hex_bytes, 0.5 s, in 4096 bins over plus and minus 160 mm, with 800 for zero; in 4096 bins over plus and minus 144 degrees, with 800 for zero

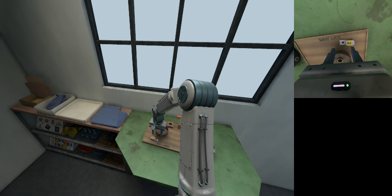R 76 648 533, 1 100 0, -93 0 36, 50. Base. Camera 736, 0 53 85, 100 0 0

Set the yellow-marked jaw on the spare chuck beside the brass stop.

85E92B9DE7FE8028108B6800800800
